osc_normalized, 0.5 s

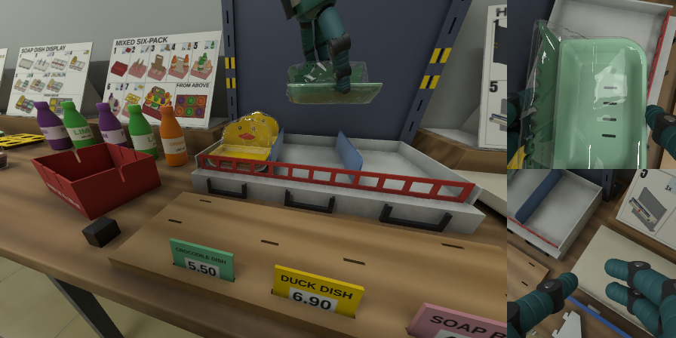R 434 -370 291, 46 32 -83, 57 -82 0, 23, tips 0 -20 145, 12 19 146, -12 20 146. L 543 -10 188, 26 -38 -89, -95 -25 -18, 87, tips 0 54 146, 12 -50 147, -12 -49 146. Base. Head 16 26. Camera 191 25 174, 86 25 -44, 28 -96 0

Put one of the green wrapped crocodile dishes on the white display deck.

[0.000, 0.000, 0.000, 0.000, 0.000, 0.000, 0.63, 0.000, 0.000, 0.000, 0.000, 0.000, 0.000, 0.000, 0.000, 0.000, 0.180, -0.658, -0.084, -0.002, 0.008, -0.248, -0.14, 0.000, 0.000, 0.000, 0.000, 0.000, 0.000, 0.000, 0.000, 0.000, 0.000, 0.000, 0.000, 0.000, 0.000]
